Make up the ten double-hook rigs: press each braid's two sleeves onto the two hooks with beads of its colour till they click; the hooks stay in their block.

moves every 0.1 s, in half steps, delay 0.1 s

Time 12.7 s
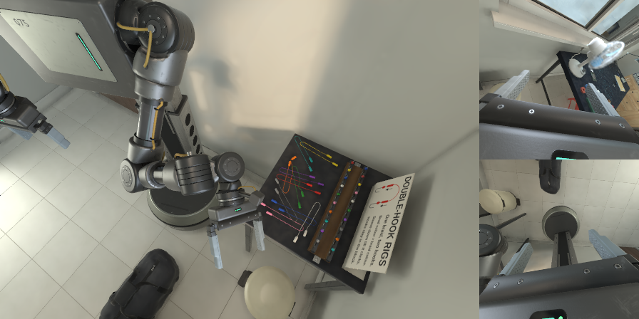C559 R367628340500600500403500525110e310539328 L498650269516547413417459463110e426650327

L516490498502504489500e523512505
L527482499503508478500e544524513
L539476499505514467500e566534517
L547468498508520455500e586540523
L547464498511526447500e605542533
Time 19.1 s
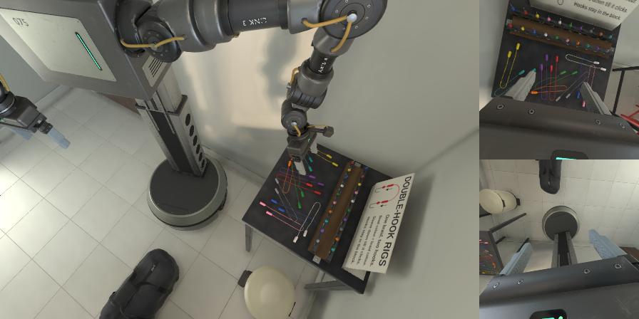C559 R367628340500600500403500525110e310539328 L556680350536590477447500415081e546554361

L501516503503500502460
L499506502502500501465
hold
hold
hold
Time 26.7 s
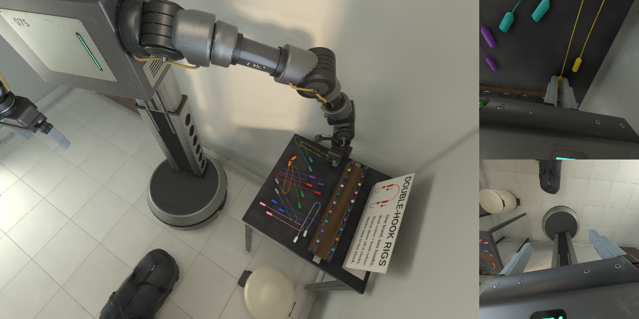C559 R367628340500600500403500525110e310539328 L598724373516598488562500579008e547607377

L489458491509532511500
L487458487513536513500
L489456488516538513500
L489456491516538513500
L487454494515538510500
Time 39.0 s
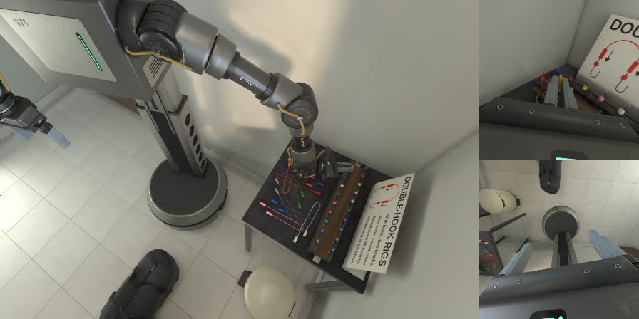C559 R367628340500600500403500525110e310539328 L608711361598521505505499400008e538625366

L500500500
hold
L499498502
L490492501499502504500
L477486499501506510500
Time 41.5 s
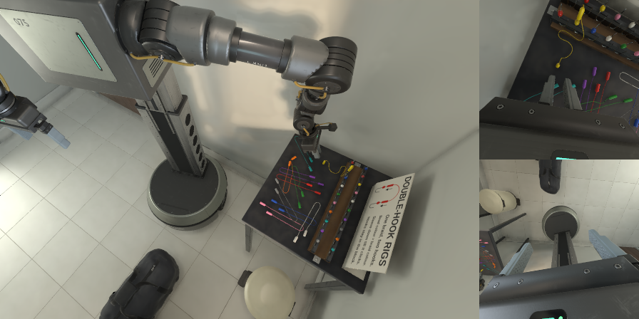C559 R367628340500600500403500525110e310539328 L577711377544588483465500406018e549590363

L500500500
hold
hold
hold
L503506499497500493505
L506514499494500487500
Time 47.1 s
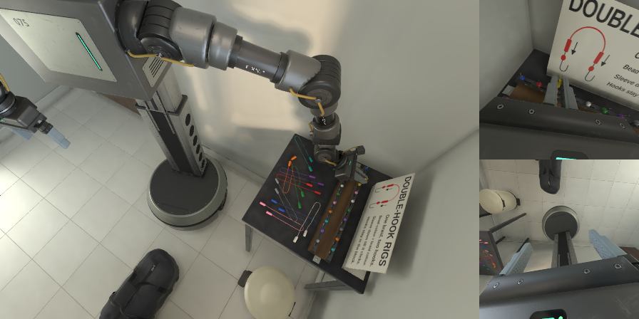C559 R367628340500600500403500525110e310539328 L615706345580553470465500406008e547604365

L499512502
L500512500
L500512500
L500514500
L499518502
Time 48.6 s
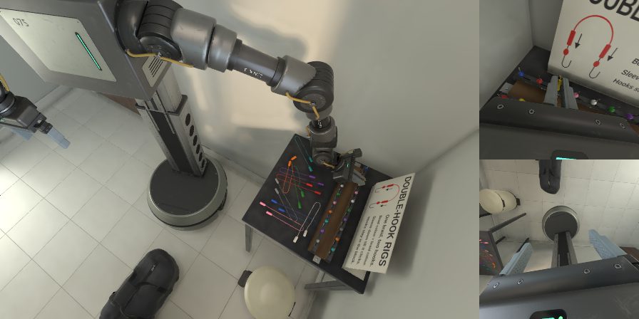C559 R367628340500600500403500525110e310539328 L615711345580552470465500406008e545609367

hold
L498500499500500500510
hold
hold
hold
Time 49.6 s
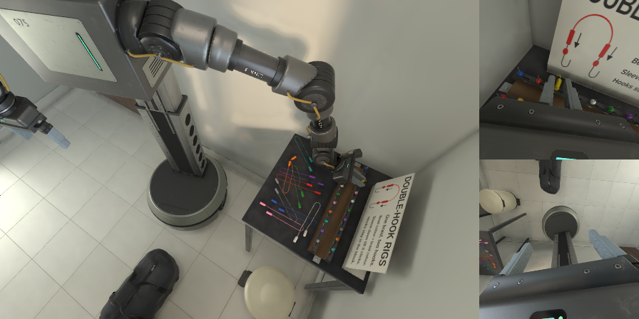C559 R367628340500600500403500525110e310539328 L614711345580552470465500406018e545609367

L485482504504478512500
L479484506503470517500
L479482506504466519500
L478484507503464521500
L478484507503462521500
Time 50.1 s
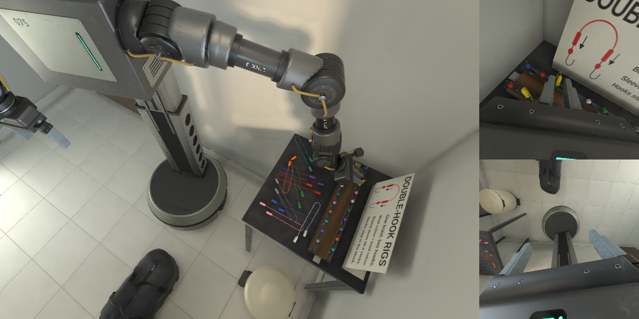C559 R367628340500600500403500525110e310539328 L611707347578561486482499402018e547599361

L478484507502460523500
L478484507500460522500
L477486506500460522500
L476486503497462522500
L475486505496462521500
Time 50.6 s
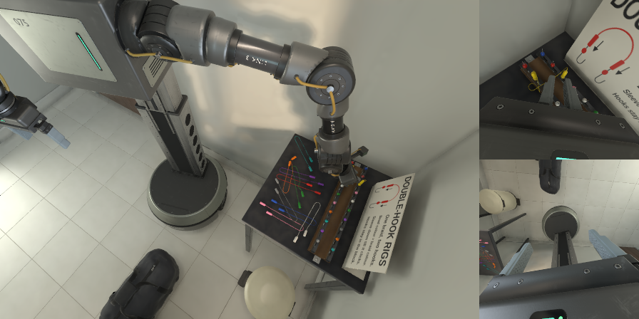C559 R367628340500600500403500525110e310539328 L606703348567574509514500401018e548591357

L477488506494462520500
L476490503493462522500
L476490503491462521500
L477490502490462519500
L476492503491462518500
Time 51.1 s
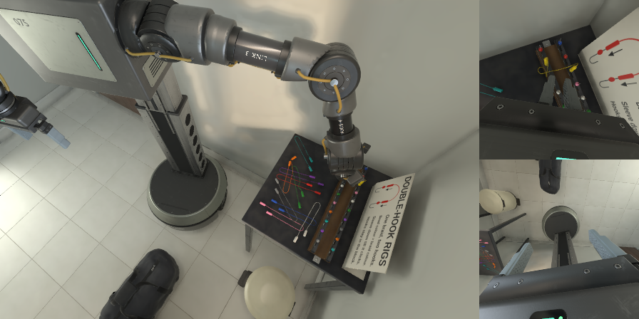C559 R367628340500600500403500525110e310539328 L600701349548585523544499410018e548586354

L477492502488462518500
L476494501488462518500
L478492500486462517500
L477494499485462516500
L477494499484464513500
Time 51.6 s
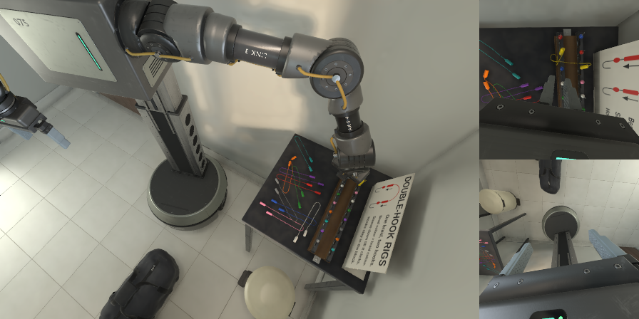C559 R367628340500600500403500525110e310539328 L594699349527593526570500429018e548583354

L475498498484464513500
L478498497482464512500
L478498497482462512500
L479498496482462509500
L480500494480464508500
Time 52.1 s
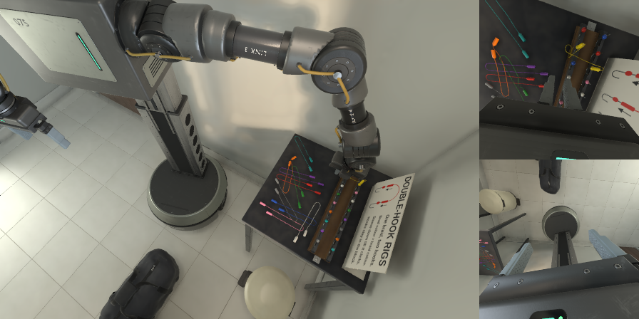C559 R367628340500600500403500525110e310539328 L589698349510598518589500454018e548578353

L480502494478464507500
L478502493478462507500
L480502494479462506500
L481502492479464503500
L483504493478464500500
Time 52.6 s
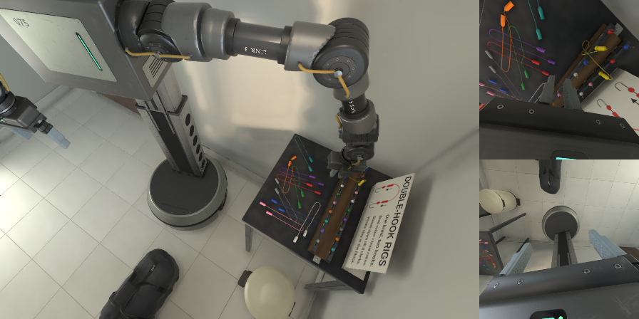C559 R367628340500600500403500525110e310539328 L584699347501600502599500484018e548575354

L481504492478462500500
L481506492478462500500
L483506489478464500500
L485508490478464497500
L485508490479462496500
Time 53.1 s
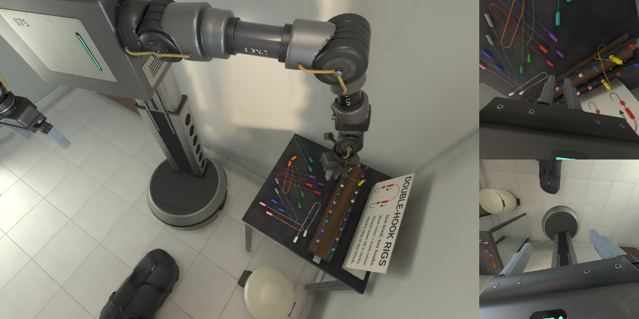C559 R367628340500600500403500525110e310539328 L580700345503599485599500515018e548575355

L487508491480462494500
L487508491481464492500
L488510492479464491500
L488512492481464490500
L490512493481462490500
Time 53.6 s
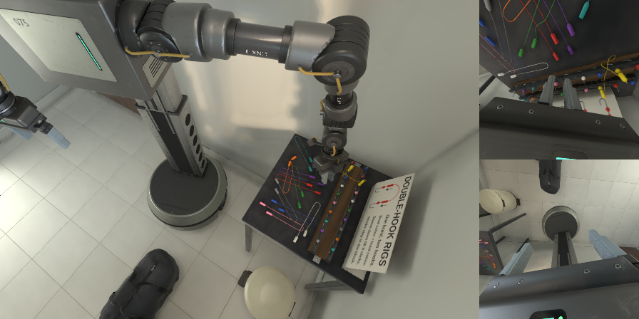C559 R367628340500600500403500525110e310539328 L577702343515595471590500544018e549577356

L491510492482462488500
L493510493484464487500
L493510493486466486500
L493512496487468487500
L497514498491476489500
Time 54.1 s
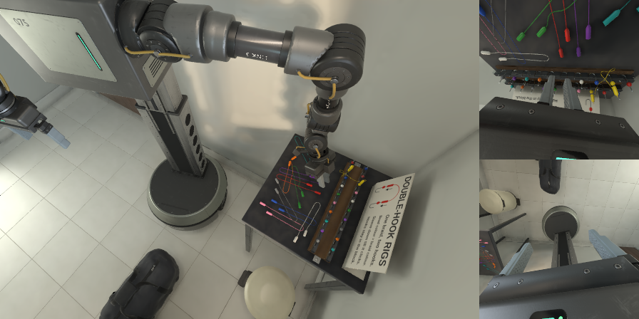C559 R367628340500600500403500525110e310539328 L575705341534587465572500570018e549581357

L498516496494484494500
L498510496
hold
L499500502
hold
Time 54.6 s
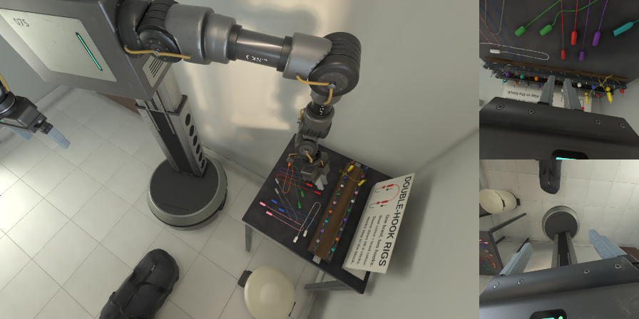C559 R367628340500600500403500525110e310539328 L574708340543584466562500578018e549585357

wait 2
L500516500500500500506
L499532502500502500500
L499548502
L501552503498504499500
L501554503498504499500
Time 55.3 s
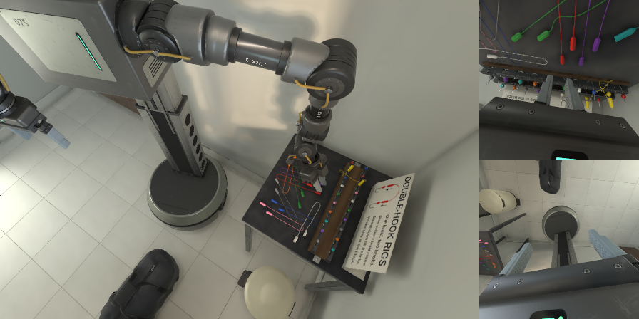C559 R367628340500600500403500525110e310539328 L574713341542584466563500577024e548590358

L499550502500504500500
L500540500
L498532499
L500520500
L499512502
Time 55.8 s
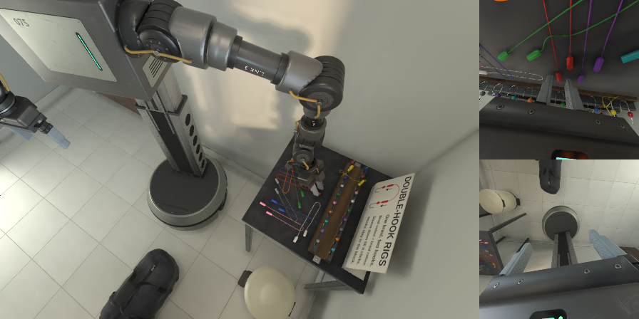C559 R367628340500600500403500525110e310539328 L574724341541584464565500576024e547601361

hold
hold
hold
L499502502500500500482
hold
hold
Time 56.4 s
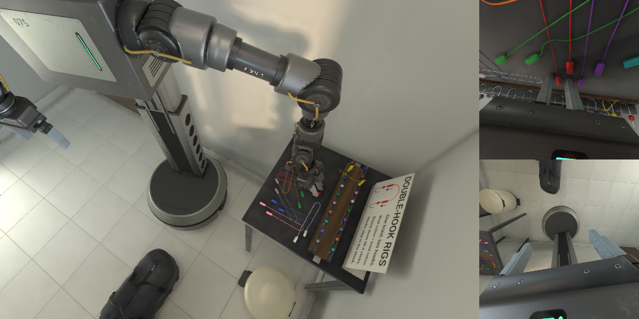C559 R367628340500600500403500525110e310539328 L575725341542583464565500576018e546603361

hold
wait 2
L498502496499500502497
hold
L497490498
L498468499500502500500
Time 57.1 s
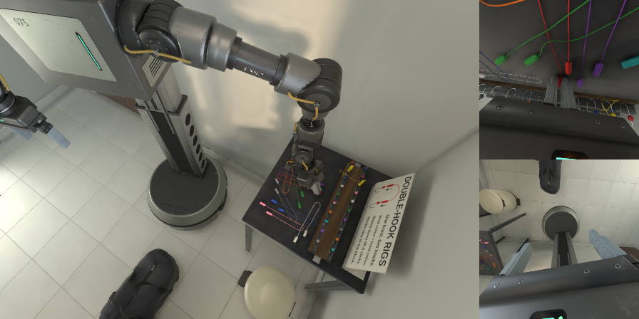C559 R367628340500600500403500525110e310539328 L574725341542584464565500576008e546603361

L499436502500506500500
L497410505502510501500
L492392509502514501500
L488382511500516500500
L485380512500516500500
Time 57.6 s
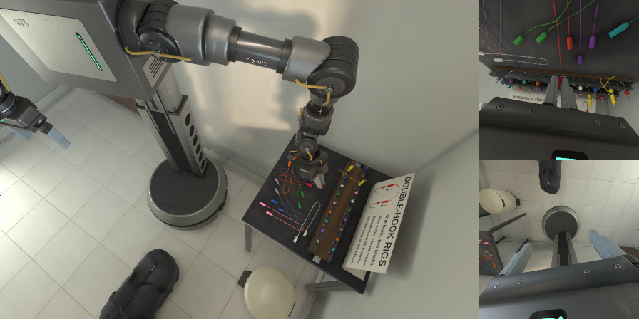C559 R367628340500600500403500525110e310539328 L573707342539584462570500571008e549588358

L485378512500516500500e494394484
L485380512502516501500e489396488
L484380513501516503500
L484378513499516502500
L483380515500516500500
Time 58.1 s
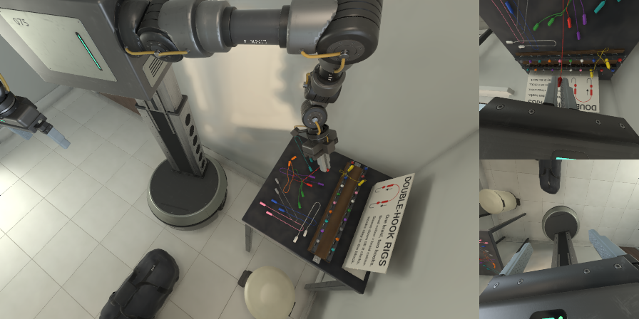C559 R367628340500600500403500525110e310539328 L569678345533585458579500562008e547562355

L484380513500516500500
L485376512502516501500
L486378510501516503500
L488378511499516502500
L490386508500514500500e451422491
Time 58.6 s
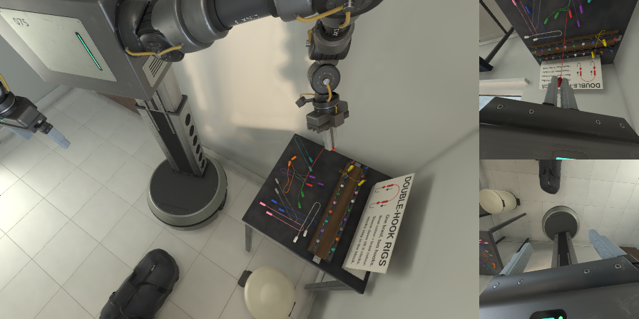C559 R367628340500600500403500525110e310539328 L566649348527585455586500551008e538538351

L494400506500512500500e453432491
L495422504502512501500e461448493
L499442502e471462500
L502462501500506500500e480476501
L502480501e492490502
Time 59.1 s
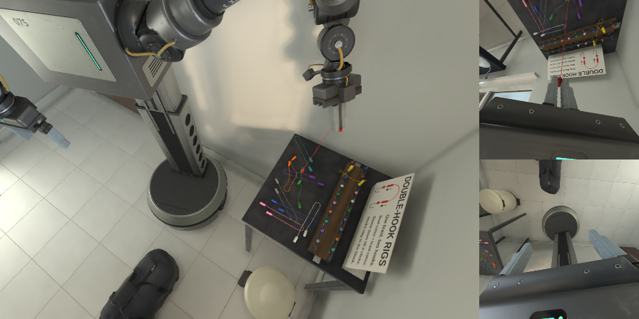C559 R367628340500600500403500525110e310539328 L564628349523585453590500543008e528523349

hold
hold
hold
hold
hold
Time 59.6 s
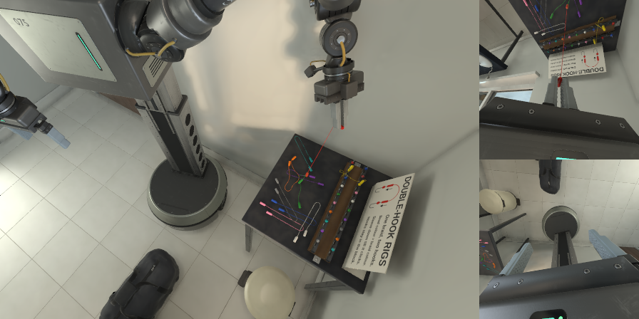C559 R367628340500600500403500525110e310539328 L564627349522585453591500542008e527521349

hold
hold
hold
hold
hold
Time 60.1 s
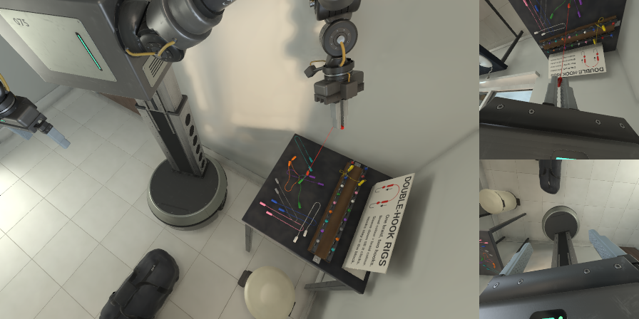C559 R367628340500600500403500525110e310539328 L564627349522585453591500542008e527521350

hold
hold
hold
hold
hold
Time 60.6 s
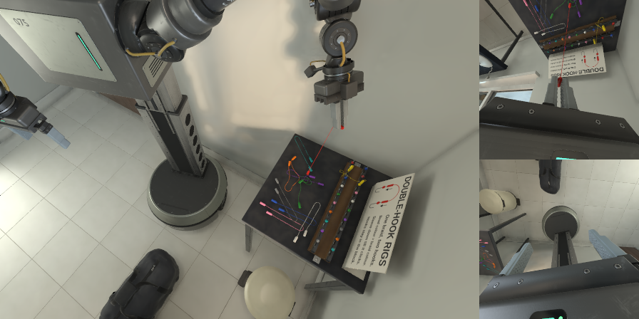C559 R367628340500600500403500525110e310539328 L564627349522585453591500542008e527522350

hold
hold
hold
hold
hold
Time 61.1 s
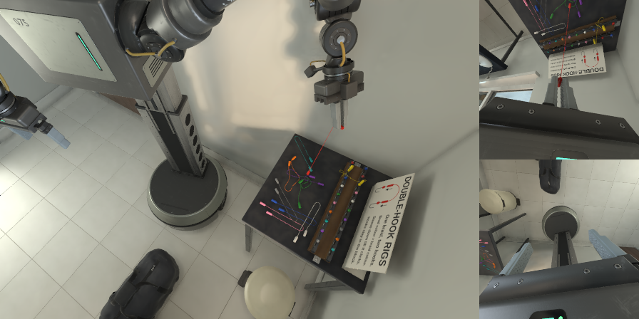C559 R367628340500600500403500525110e310539328 L564627349522585453591500542008e527522350

hold
hold
hold
hold
hold
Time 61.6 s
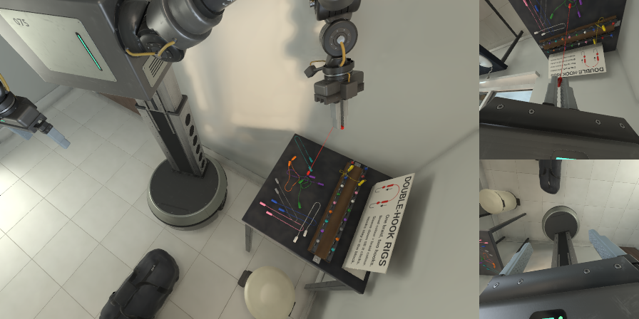C559 R367628340500600500403500525110e310539328 L564627349522585453591500542008e527521350

hold
hold
hold
hold
hold
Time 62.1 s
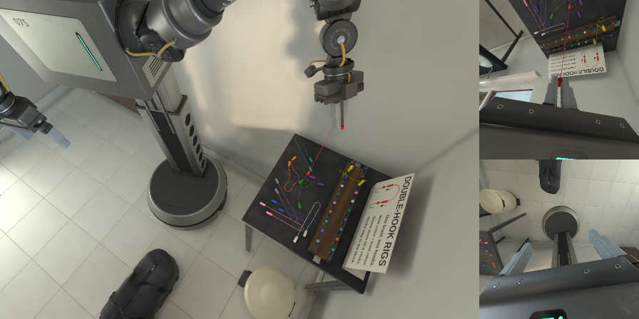C559 R367628340500600500403500525110e310539328 L564627349522585453591500542008e527521350

hold
L516510513509514501500
L531518525518526502500
L542524535522534503500
L543524536522534503500
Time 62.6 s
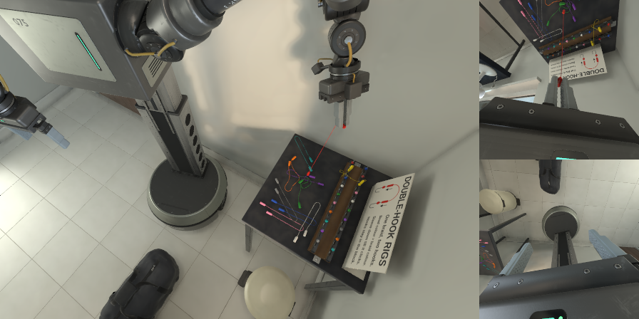C559 R367628340500600500403500525110e310539328 L568629352517589457595498532008e528524350

L543526536523534501500
L543524536525534502500
L542522535525534502500
L542522535523534501500
L542522538523534501500e524546497
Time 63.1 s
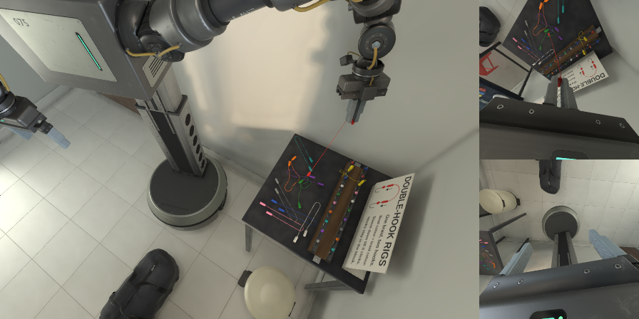C559 R367628340500600500403500525110e310539328 L578635360504596472600497503008e534532350

L544522539523534501500
L545522537523534501500
L542524535522532500500
L528536523514522500500
L512552510
